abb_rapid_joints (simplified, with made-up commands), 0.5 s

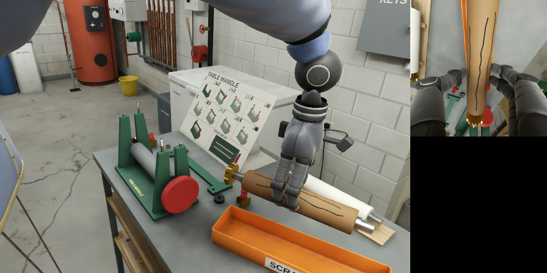R joints 129 39 -131 99 -71 27 -73, 791 -325 193, -1 1 -100, -80 -59 0, 44, tips 0 -34 176, 15 33 178, -15 32 178. Torso joints 641. Camera 447 -744 581, 29 84 -45, 95 -31 2
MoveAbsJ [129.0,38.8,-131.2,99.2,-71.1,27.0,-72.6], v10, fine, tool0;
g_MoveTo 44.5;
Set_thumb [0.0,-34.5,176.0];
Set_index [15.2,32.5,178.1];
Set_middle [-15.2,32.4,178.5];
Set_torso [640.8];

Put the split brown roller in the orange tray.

MoveAbsJ [122.1,40.8,-130.6,97.3,-68.8,21.1,-79.0], v200, fine, tool0;
g_MoveTo 29.5;
Set_thumb [0.0,-2.8,163.6];
Set_index [15.2,6.7,169.9];
Set_middle [-15.2,5.6,170.0];
